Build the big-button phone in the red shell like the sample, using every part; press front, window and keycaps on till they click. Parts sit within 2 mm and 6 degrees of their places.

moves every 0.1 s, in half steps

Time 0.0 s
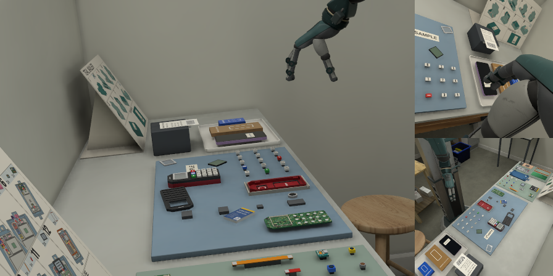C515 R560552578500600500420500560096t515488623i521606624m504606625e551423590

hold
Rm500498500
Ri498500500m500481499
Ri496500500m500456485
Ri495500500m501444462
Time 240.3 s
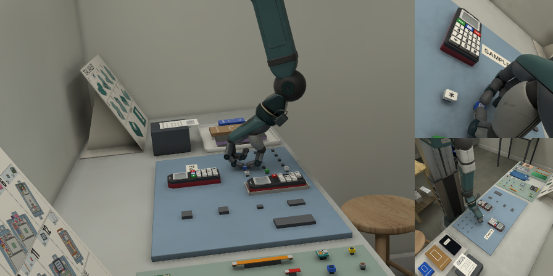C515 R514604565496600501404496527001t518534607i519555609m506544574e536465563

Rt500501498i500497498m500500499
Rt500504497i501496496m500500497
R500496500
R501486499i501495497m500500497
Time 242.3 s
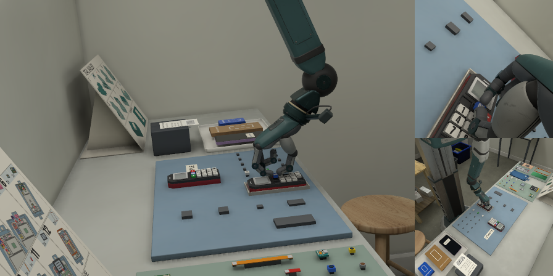C515 R529599531500600498400499497001t518534606i519555608m507545564e533462536

R501508499500500500500
hold
hold
Rt500503499i500497499
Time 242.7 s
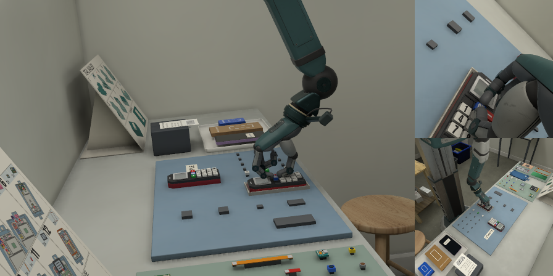C515 R529600531500600498400500497001t518534607i519555608m507545564e533463535

Rt499500500i500499500
Rt500498500i500502500
Rt500495500i499505500
Rt500491501i499511499m500499503
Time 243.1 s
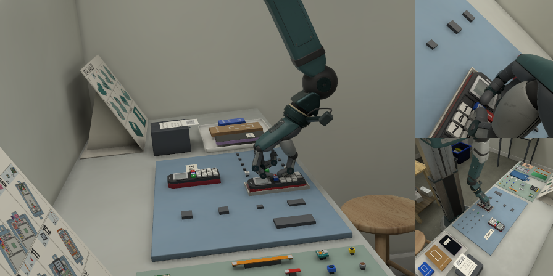C515 R529600531500600498400500497003t517532606i519557608m507545564e533463535

Rt500494501m500499506
Rm500500506
R500500500t500498499m500500506
Rm500500505
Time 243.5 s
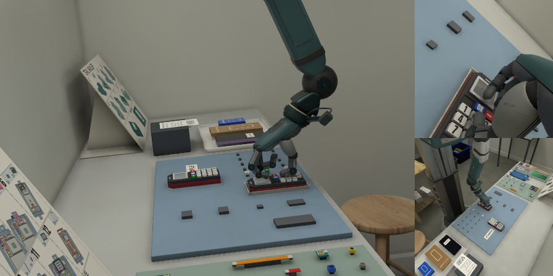C515 R529600531500600498400500497013t517527607i518566607m507544570e533463535

R500498500t500499499
R500496500t500502500
R500494500m500500501
R497492500
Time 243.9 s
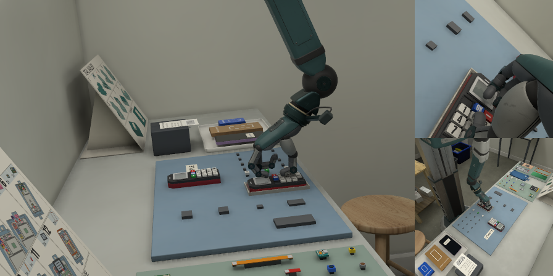C515 R529600531500600498400500497013t517527606i518566607m507544574e533463535

R496490499500500503500
R491492498502498507500
R484496497503496511500
R481502497502496513500
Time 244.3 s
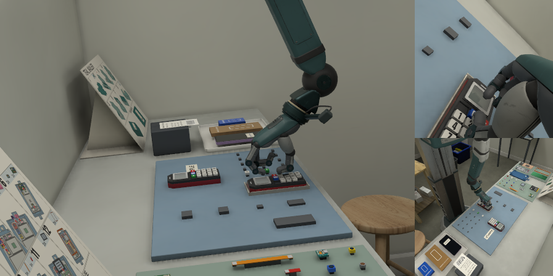C515 R526598531495600499400495495012t517528606i518566607m507544574e533462535

R487508496502496510500
R493514499
R497520500
R500524500
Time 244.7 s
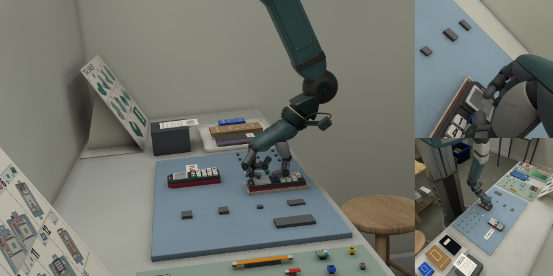C515 R524600530490600500401490494011t517528605i518566607m507544574e534466535

R500530500
R499530499t500500502
R497530500t501499503
Rt501498504
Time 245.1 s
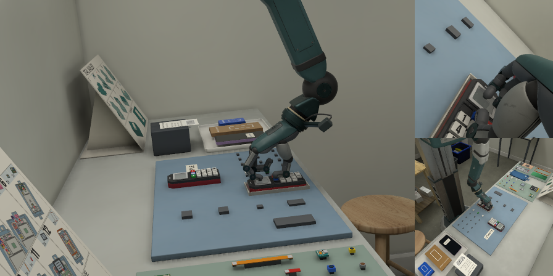C515 R525601530493600500400493494009t517531602i518566607m507544574e534466535

Rt501497505
Rt501496506
R496522499t501494508
R496510499t500493508
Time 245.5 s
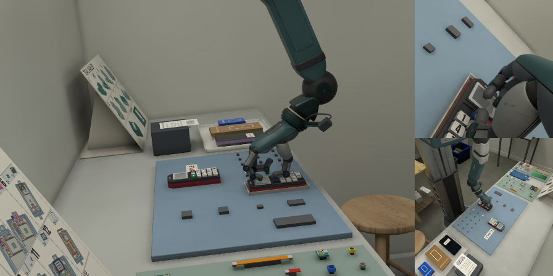C515 R525601530493600500400493494009t517530603i518566607m507544574e534466535

R496494502t500492508
R500474503t500493507
R511466518500504503500t500494504i500501500
R523472540501510501500t500501499
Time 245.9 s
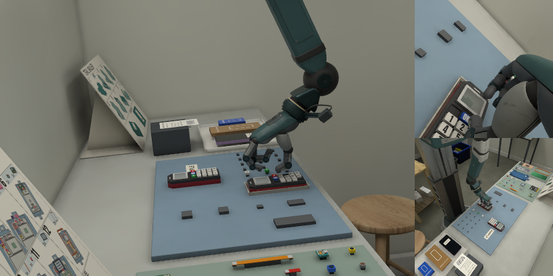C515 R526595533491600500400491496017t517523611i518566607m507544574e533462536

R533486562501516499500t500503496
R540496577503522494500t500504496
R542506582503524494500
R538518575504522496500
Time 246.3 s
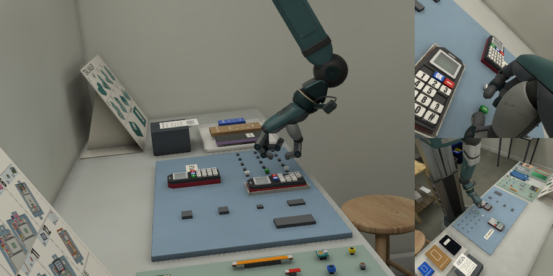C515 R535595549495600503401494512013t517527607i518567607m507544574e533462551

R530528557504516496500
R519536536503510497500
R508536518501506499500
R503530508
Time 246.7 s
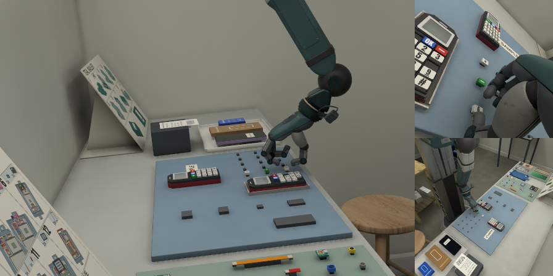C515 R539603556497600504402496519013t518527607i518567607m507544574e536469559

R502520504
hold
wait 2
Rt500504500i500495501
hold
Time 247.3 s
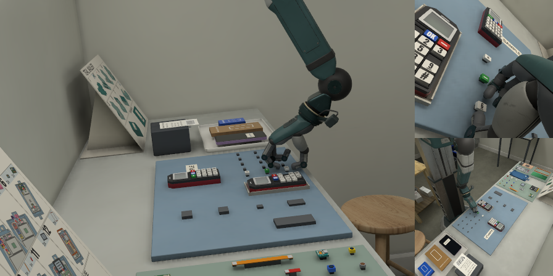C515 R539604556497600505402496519012t518528607i518566608m507544574e537471560

Ri500495500
Rt500502500i501494500
Rt500502500i501494500
Rt500498500i501495500
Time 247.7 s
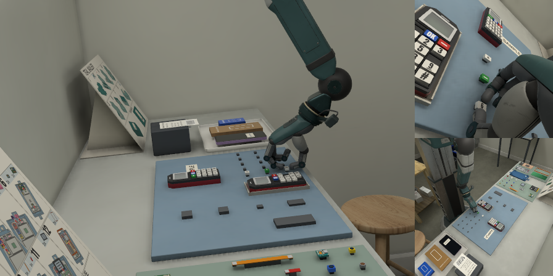C515 R539604556497600505402496519005t518531607i518560608m507544574e537471560

Rt500497500i501494500
Ri501494500
Rt500500499i500497499
Rt500504498i500499498m500500499
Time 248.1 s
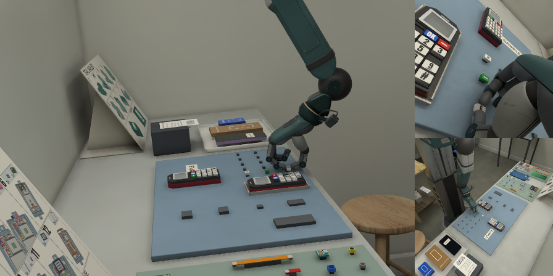C515 R539604556497600505402496519004t517529607i519553608m507544574e537471560

Rt500507498i500497497m500500497
Rt501507498i501496498
R500492500m500500497
R500478497i501494497m500500497
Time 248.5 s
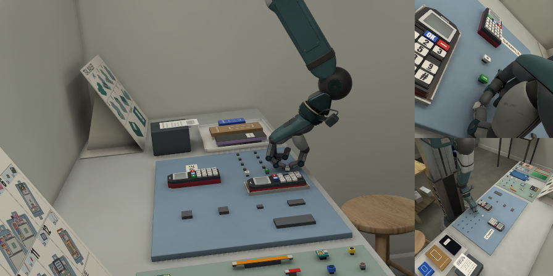C515 R539604556497600505402496519000t518534606i519554608m507544571e537470560

R496464483499494499500i501494496m500500497
R492456461499486499500m500500497
R488466435497480497500
R485488413496474496500t499504497m500500497
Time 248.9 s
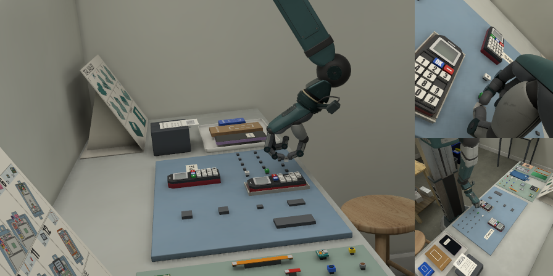C515 R538596550497600504401497512000t519534607i519554608m507544568e534462552

R486508420498476496500
R492522449499484499500
R497522476m500500497
R498510493499498499500
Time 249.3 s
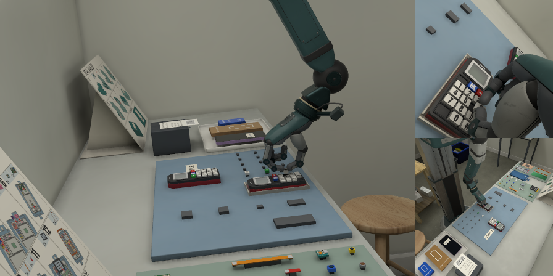C515 R535598536499600502400499497000t518534607i519554608m507544565e533464540

R500502497
Rm500501499
hold
R500502500
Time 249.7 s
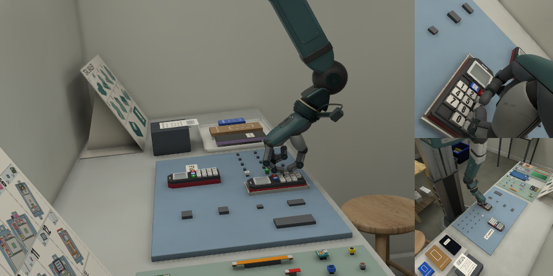C515 R535599536500600502400500497001t518534607i519554608m507544563e533464539

R499506499
R497506497
R499504499
hold
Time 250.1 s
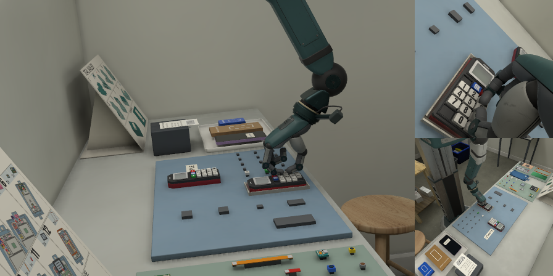C515 R535600535500600502400500497001t518534607i519554608m507545563e533465539

R500500500
hold
Rt500502499i500497499
Rt501500500i500499500
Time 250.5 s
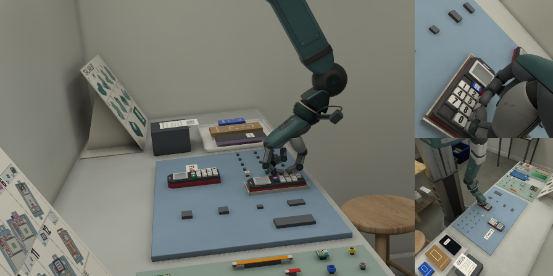C515 R535600535500600502400500497001t518534607i519554608m507545563e533465539

Rt500498500i500502500
Rt500495500i500505500
Rt499491501i499512500m500499503
Rt500496500m500499507
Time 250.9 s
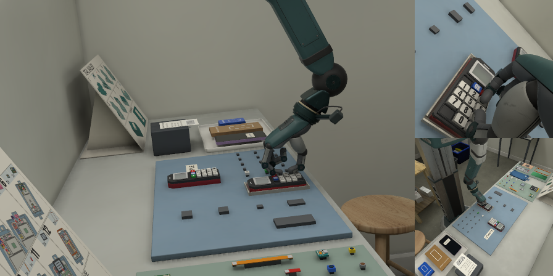C515 R535600535500600502400500497008t518529607i519559608m507545563e533465539

Ri498509499m500498507
Rt500501499i499503500m500499507
R500498500t500501499i499500500m500500505
hold
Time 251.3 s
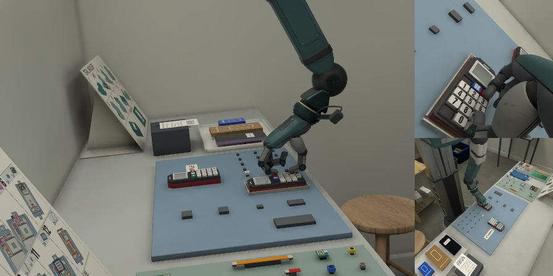C515 R535600535500600502400500497012t518528607i517567608m507543572e533465539

R500496500m500501502
R500494500
R499494499499500501500
R496492499499500504500
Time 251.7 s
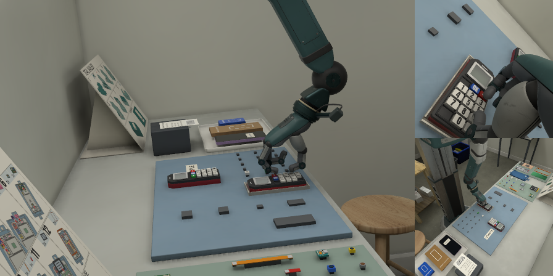C515 R535599535499600501400499497011t518528606i517566608m507544574e533464539

R490494499499502507500
R484498499498502511500
R483502498498502511500
R487506499498502509500
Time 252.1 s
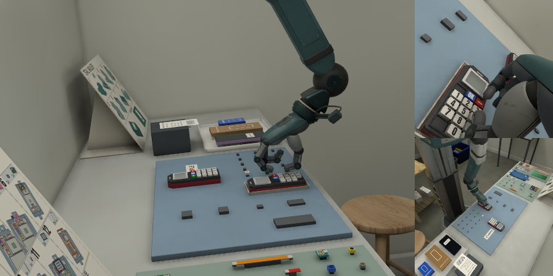C515 R531598535492600500400492498011t518528606i517566608m507544574e533465539

R494514500
R499522501500500503500
R500524500
R499530499
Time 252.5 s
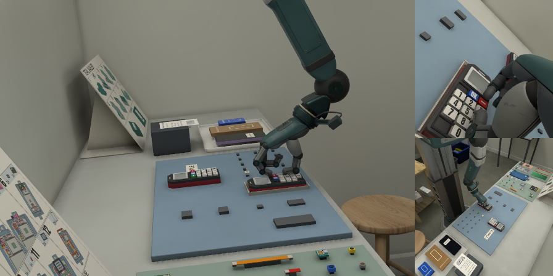C515 R531601535490600500401490499010t517529604i517566608m507544574e534469539

R496530499
R494530500
Rt500497505
Rt500496506
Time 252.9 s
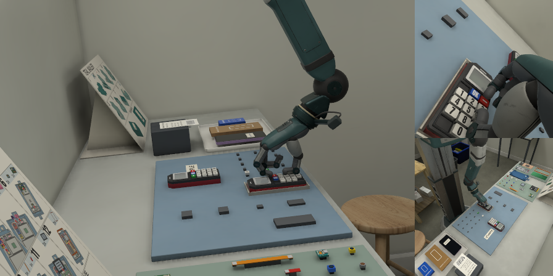C515 R531601535492600500400492499009t517531602i517566608m507544574e534468539

hold
Rt500495507
Ri500499499
Rt500493508i500500499
R496520499t500492509
R496506499t500491510
R496488502t500490509
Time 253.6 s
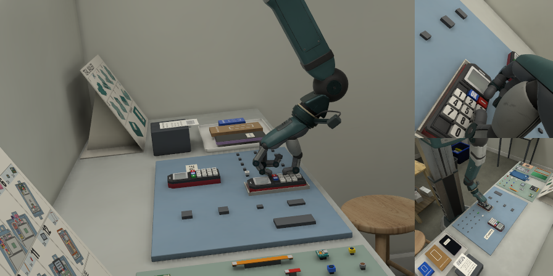C515 R531601535492600500400492499010t518530604i517566607m507544574e534467539

R496470507500504503500t499491507
R496468529497512500500
R490478553497520497500t500503497i500500501
R485496570497526494500t500506495
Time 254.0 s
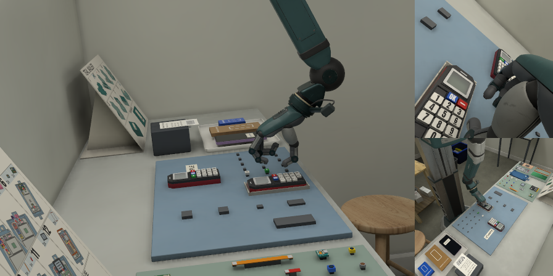C515 R529595541492600499401492507019t517521612i517566607m507544574e533461545

R484510577497528494500t500506494
R489526563496522496500
R493538540497514497500
R495538520
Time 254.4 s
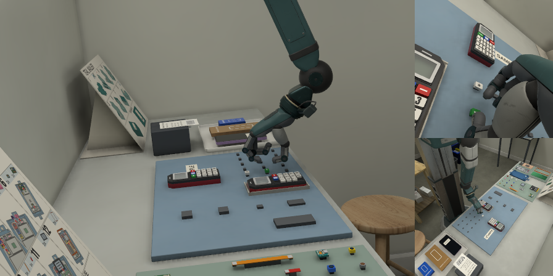C515 R527600554495600498403496524013t517527606i517566608m507544574e535464557

R499532507500502500500
R500520503
hold
hold
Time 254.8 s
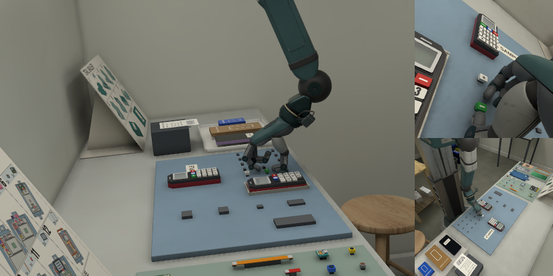C515 R527604555495600498403496525013t517527606i517566608m507544574e536468557

Ri500497500
Rt500503500i500495500
Ri500495500
Rt501504500i501495500
Ri501495500
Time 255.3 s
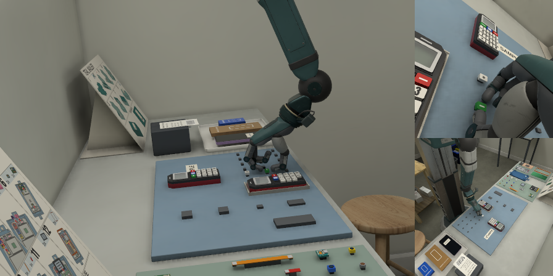C515 R527604555495600498403496525008t517529606i518562608m507544574e536468557

Rt501503500i501495500
Rt500503500i501495500
Rt499503500i500495500
Rt499503500i500495499
